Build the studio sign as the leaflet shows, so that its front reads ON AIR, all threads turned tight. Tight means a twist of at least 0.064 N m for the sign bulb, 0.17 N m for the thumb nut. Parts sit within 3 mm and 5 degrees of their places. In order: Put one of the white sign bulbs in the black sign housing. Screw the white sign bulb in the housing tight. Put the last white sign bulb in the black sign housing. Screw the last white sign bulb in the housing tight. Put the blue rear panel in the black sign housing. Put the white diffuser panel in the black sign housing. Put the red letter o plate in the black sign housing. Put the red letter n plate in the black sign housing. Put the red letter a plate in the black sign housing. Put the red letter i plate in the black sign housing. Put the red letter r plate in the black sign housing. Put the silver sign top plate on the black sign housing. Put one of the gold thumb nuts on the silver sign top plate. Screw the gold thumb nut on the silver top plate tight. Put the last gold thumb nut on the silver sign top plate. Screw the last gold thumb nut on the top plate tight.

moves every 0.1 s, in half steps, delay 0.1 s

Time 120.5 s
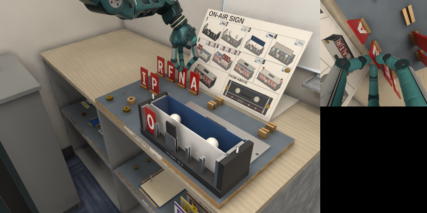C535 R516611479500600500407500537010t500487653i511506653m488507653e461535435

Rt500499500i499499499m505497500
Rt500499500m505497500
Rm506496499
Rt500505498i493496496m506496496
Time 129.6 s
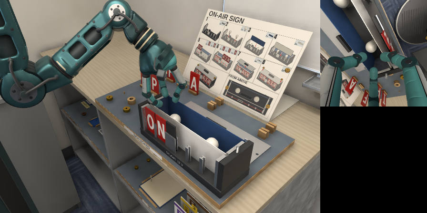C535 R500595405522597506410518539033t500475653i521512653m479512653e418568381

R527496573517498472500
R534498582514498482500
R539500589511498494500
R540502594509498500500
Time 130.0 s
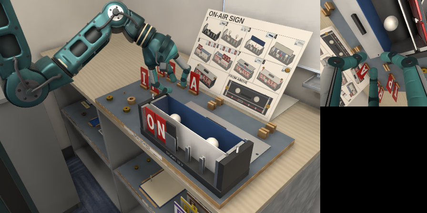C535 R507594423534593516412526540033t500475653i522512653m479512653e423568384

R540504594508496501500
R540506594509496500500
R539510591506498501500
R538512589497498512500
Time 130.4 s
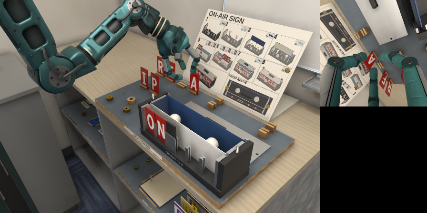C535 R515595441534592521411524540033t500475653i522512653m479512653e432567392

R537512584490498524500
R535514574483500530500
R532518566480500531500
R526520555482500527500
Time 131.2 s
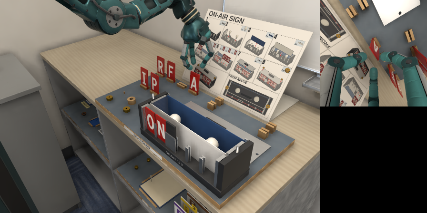C535 R526604466500600500407500537033t500475653i522512653m479512653e463542425

hold
hold
hold
hold
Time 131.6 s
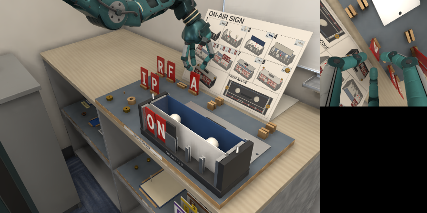C535 R526604466500600500407500537033t500475653i522512653m479512653e463542426

R500516500t500504500i497498500m504498500
R502532501t500506500i495497500m506497500
R502536501t500506500
R502528501t500506499i495497499m506497499
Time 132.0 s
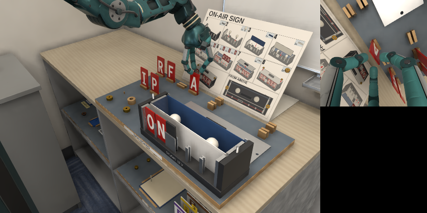C535 R526609466500600500407500537023t500480653i518510653m483510653e464541426

R502516501t500506499i495497499m506497499
R500506500t500505500i495497500m505497500
Rt500504500i496498500m505497500
Rt500504500i496498500m505497500
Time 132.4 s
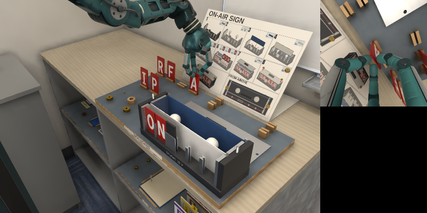C535 R526612466500600500407500537011t500487652i513507653m489506653e464540427

Rt500505500i495497500m505497500
Ri498499500m505497500
Rt500505500i500500499m501500499
Rt500506500
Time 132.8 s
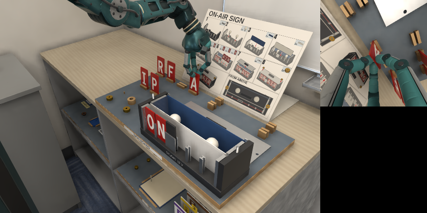C535 R526611466500600500407500537005t500491653i512507654m492504654e464540427

Rt500505498i491495496m508495496
Rt500511493i481489490m518490489
Rt500518487i472484481m526485480
Rt500519486i472484479m527485478
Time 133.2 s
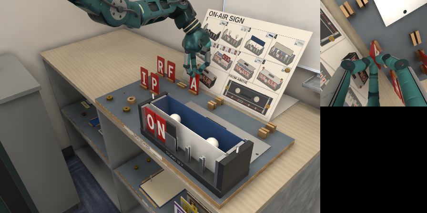C535 R526612466500600500407500537000t500493652i510506653m494503652e464540427

Rt500519487m526485479
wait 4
R502498501
hold
hold
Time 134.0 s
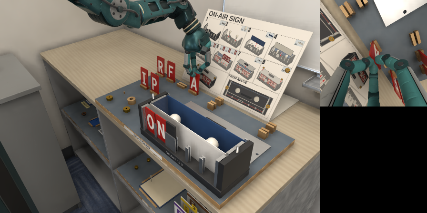C535 R526612466500600500407500537000t500493651i510506652m495503652e464540427

hold
R500482496503500499500
R496464489504500495500
R487462475508500491500
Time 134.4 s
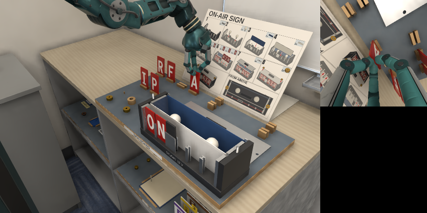C535 R526609466501600501407501537000t500494651i510506652m495503652e464541426

R478468460513500486500t500518488
R474470445514500482500
R470468428516500479500
R466466413519500476500
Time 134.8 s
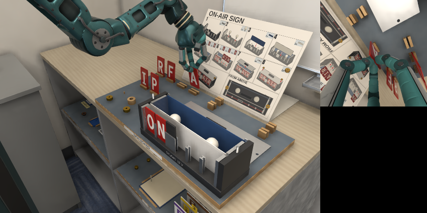C535 R521600455515598512408510537000t500494651i510506652m495503652e449558410

R464468403520500474500
R465468400519500478500
R470468399511500485500
R476466400
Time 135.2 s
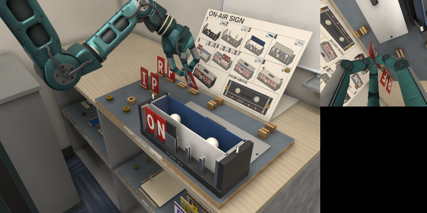C535 R514593434531592524410519539000t500494651i510506652m495503652e431567390

R480466402
R482468402499500502500
R482470401
R481472398497500503500
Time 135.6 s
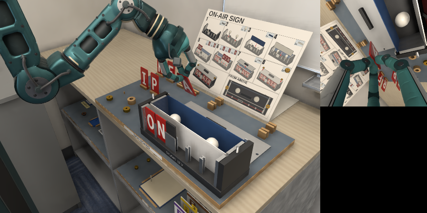C535 R510586412530592525410519539000t500494651i510506652m495503652e423568383

R480474397
R483476399496500505500
R490480399490500513500
R499486403481500522500
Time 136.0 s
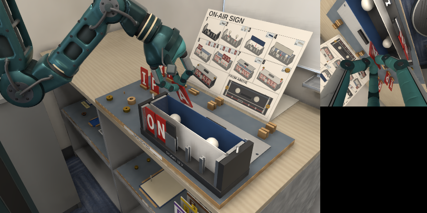C535 R506580390526594521409516538000t500494651i510506652m495503652e422568382

R504504417477500527500
R508524436479500528500
R510540467481500522500
R510546493484500517500
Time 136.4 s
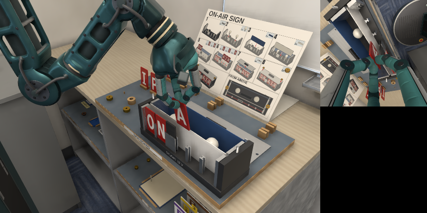C535 R506583376509599509407505537000t500494651i510506652m495503652e432567381

R509542508488500512500
R509534510492500509500
R507520505
R502506501499500502500
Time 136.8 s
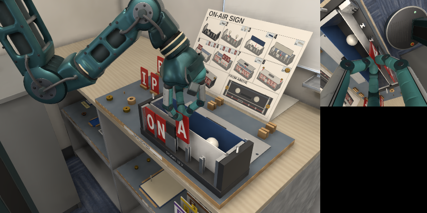C535 R508592377500600501407499536000t500494651i510506652m495503652e435567382

hold
hold
R500500500
hold
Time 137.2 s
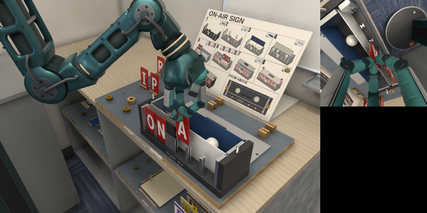C535 R508592377499600501407499536000t500494651i510506652m495503652e435567382

R499500502
R498502504498502504500
R497504503
R499508502
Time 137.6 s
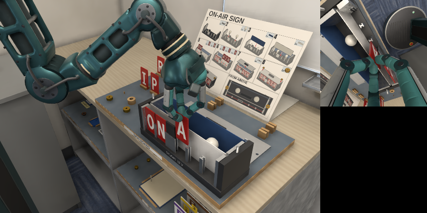C535 R508592377498600500407498537000t500494651i510506652m495503652e435567382

R499514502
R499520502
R500530500
R500542500
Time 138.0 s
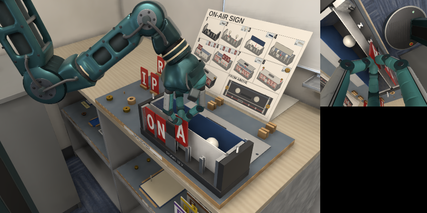C535 R508597377498600500407498537000t500494651i510506652m495503652e433567382

R500544500
R500536500
R500522500
R500510500
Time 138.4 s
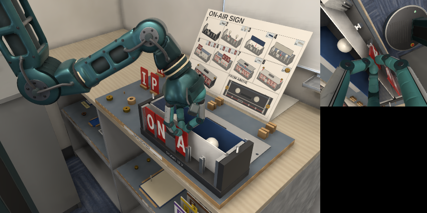C535 R508605377497600500407498537000t500494651i510506652m495503652e430568382

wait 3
Rt500516490i475486482m523487482
Rt500507495i485492491m512493491
Rt500496500i498499498m498501499
Rt500492501i502501500m493504501
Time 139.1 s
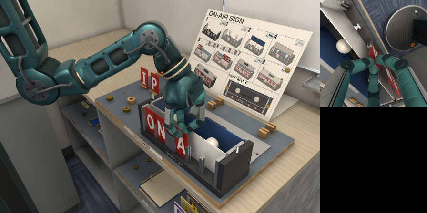C535 R508605377498600500407498537001t500493651i510506653m494503652e430568382

Ri502501500m492504501
Rt500495502i502501500m492504502
Rt500497501m493504502
Ri500500499m493504502
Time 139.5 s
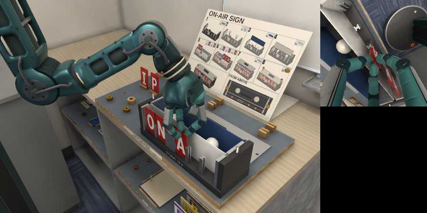C535 R507605377498600500407498537011t500486653i513508653m489506651e430568382

R501494503i499500500
R501484503
R503482503
R502490501t500501500m499501501
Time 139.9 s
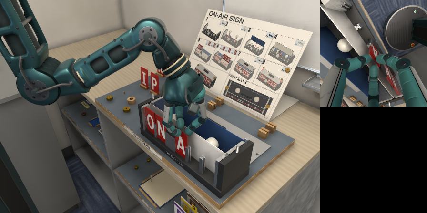C535 R508602377498600500407498537015t500484653i513507653m484509653e431567382

Rm500500501
R498500499m503498500
hold
Rm503498499
hold
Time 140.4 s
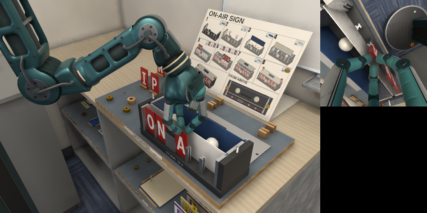C535 R508602377498600500407498537013t500485653i512507653m486508653e431567382

hold
hold
R497484507500500496500t500495500i505503500m496502500
R492470518500500489500t500490500i509505500m491505500
R483466543503500479500
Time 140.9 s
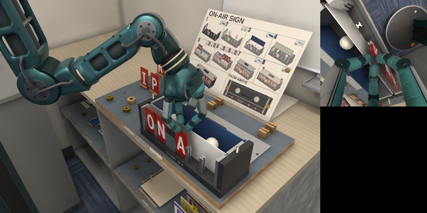C535 R507599379501600500407501537020t500481653i516509652m484509653e429568382

R475472568504500471500
R469478585506500467500
R469484591509500469500
R470488594514498473500
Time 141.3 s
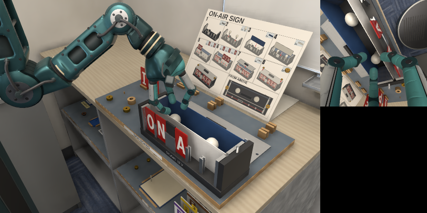C535 R502594396524597504410521537033t500475653i521512653m479512653e415568380

R469492596518498479500
R471494596517498490500
R472494599515498500500
R474496600513498506500
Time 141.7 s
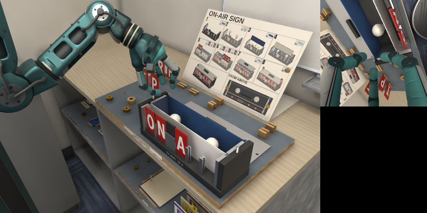C535 R496592418533593515411525539033t500475653i521512653m478512653e414568377

R474500600512496507500
R472502599510496507500
R473502597510498507500
R473504597510498507500
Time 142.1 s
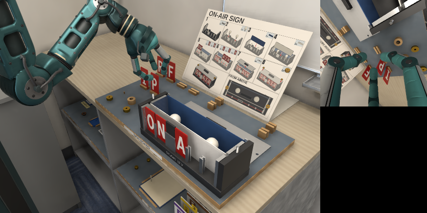C535 R490592439529593523410518539033t500475653i521512653m478512653e422568384

R473508597509498508500
R474510598501498513500
R476512601491498520500
R476516601482498525500
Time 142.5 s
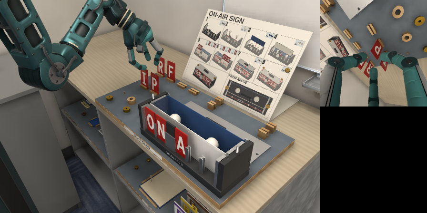C535 R484594461520595523408510538033t500475653i521512653m478512653e429566400

R478522595476498524500
R481528583476498520500
R484532565478500516500
R489532539481500513500
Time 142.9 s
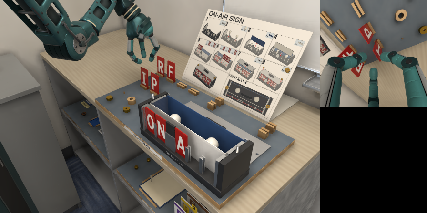C535 R480599477505600508407502537033t500475653i521512653m478512653e435559417

R495526517487500510500
R498516505
hold
hold
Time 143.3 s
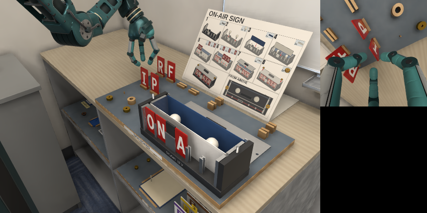C535 R479604481500600500407500537033t500475653i521512653m478512653e438553427

hold
R502518501t500504500i497498500m503498500
R504534502t500506500i495497500m505497500
R504536500t500506500
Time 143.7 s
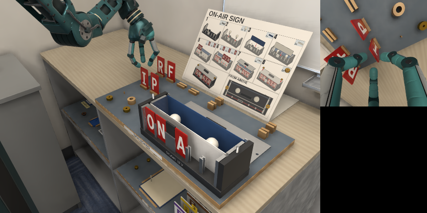C535 R479607481500600500407500537030t500477653i520512653m480512653e438553427

R503528499t500506500i495497500m505497500
R500518500t500506500i495497500m505497500
Rt500506500i495497500m505497500
Rt500506500i495497500m505497500
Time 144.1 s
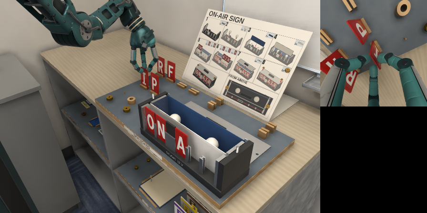C535 R479612481500600500407500537016t500485653i514508653m485508653e438553426

Rt500506500i495497500m505497500
Rt500506500i495497500m505497500
Rt500501499i499499499m506497499
Rm506497499
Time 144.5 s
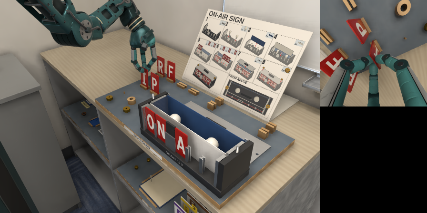C535 R479612481500600500407500537006t500490654i511506654m490506653e438553426

Rt500507496i491495495m506496496
Rt500515493i481489489m515491489
Rt500522488i472484481m523487481
Rt500522487i471483479m525486480
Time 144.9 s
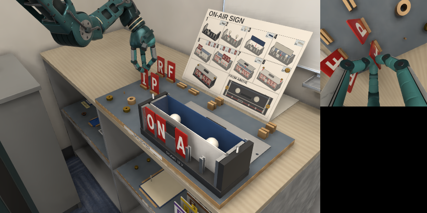C535 R479612481500600500407500537001t500493652i510506653m494504652e438553426

hold
hold
R500480500501500498500
R499458497502500496500
R495434491506500492500
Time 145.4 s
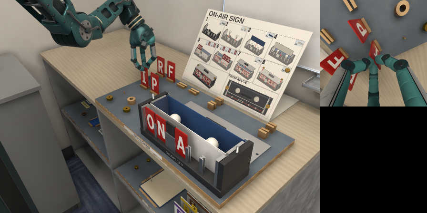C535 R479607481501600501407501537000t500494652i510506653m494503651e438554426

R491418485510500487500
R491408476513500486500
R493406466513500486500
R500412450510500487500
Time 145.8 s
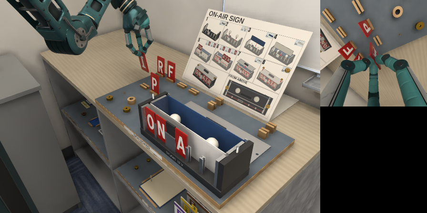C535 R478588477511599510407507537000t500494652i510506653m494503651e434558420

R507422435508500486500
R515440421507500488500
R520456410507500490500
R527470403
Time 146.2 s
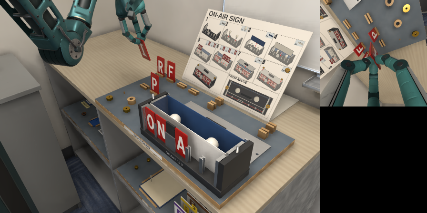C535 R480574461520597516408513538000t500494652i510506653m494503651e432562410

R530478402501500498500
R532486403
R534492403497500501500
R534498402
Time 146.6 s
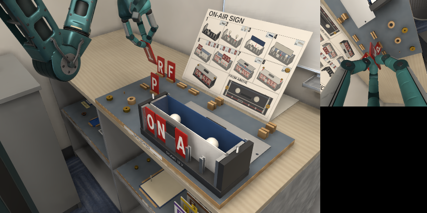C535 R487571439520596517408513537000t500494652i510506653m494503651e432565399

R534500402
R533500401
R532502403
R532504403
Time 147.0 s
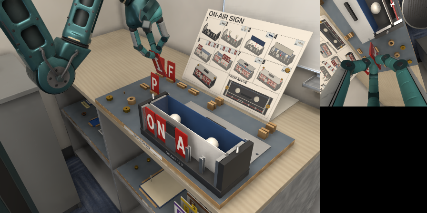C535 R494571418520597517408513537000t500494652i510506653m494503651e431567389

R532506403497500501500
R534506403
R534508402497502501500
R536510402496502505500
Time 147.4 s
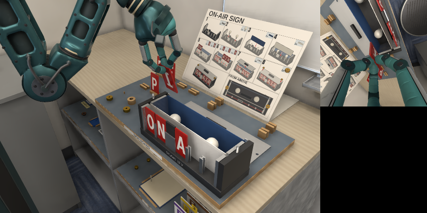C535 R501573396519597516408512537000t500494652i510506653m494503651e430567384

R542510405492500508500
R543514407489500510500
R544520410488500512500
R541536422487500514500
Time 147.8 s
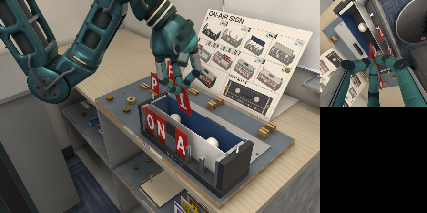C535 R509576376511599510407507536000t500494652i510506653m494503651e439566380

R534550438488502512500
R522556466491502511500
R512554492492500509500
R507546505493500506500
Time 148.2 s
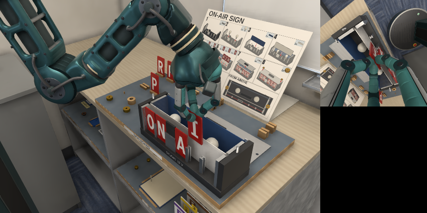C535 R514586367502600504407501537000t500494652i510506653m494503651e442565379

R503538508494500504500
R501522503
hold
hold
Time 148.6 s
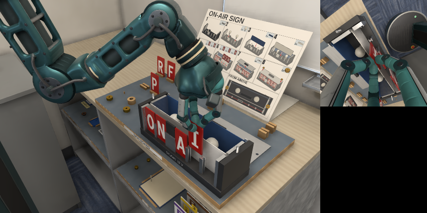C535 R515593368499600500407499536000t500494652i510506653m494503651e441565380

hold
R501498503497500501500
R501500503497500503500
R501502503497498503500
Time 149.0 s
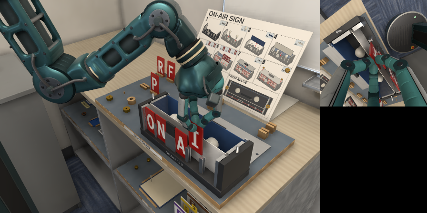C535 R515592368499600499407499537000t500494652i510506653m494503651e441565380

R500506500497498503500
R500512500
R500518500
R500532500
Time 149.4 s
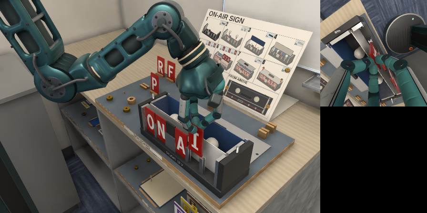C535 R515594368497600498407498536000t500494652i510506653m494503651e441565380

R500546500
R500548500
R498540499
R498522499
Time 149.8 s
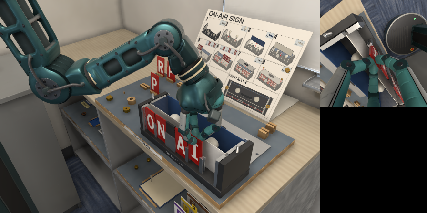C535 R515604368497600498407498536000t500494652i510506653m494503651e438566380

R500506500
hold
hold
Rt500510495i484491491m513493492
Rt500501500i499500500m501500500
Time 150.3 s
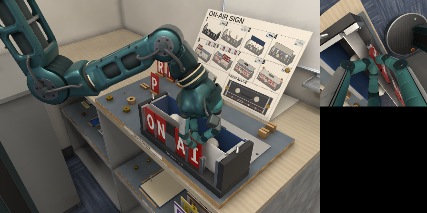C535 R515605368497600498407498536000t500494652i510506653m494503652e437566380

Rt500499500i501500500m499500500
Rt500499499i501500499m499501499
Rt500498499i501500499m498501499
Rt500498499i501501499m498501499
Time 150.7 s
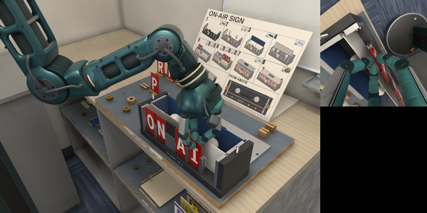C535 R515605368497600498407498536005t500491652i513507654m493504651e437566380

Rt500497500i503502499m496502500
Rm495503501
Ri501501500
Ri499499500m495503502
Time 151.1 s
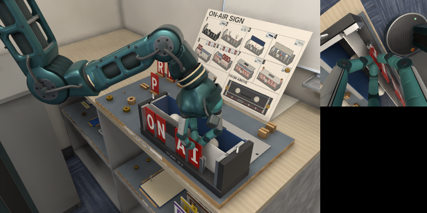C535 R515605368497600498407498536010t500488652i515509653m491505650e437566380

R501494503m495503502
R501484503
R502482501
R500490500t500499500m499500500
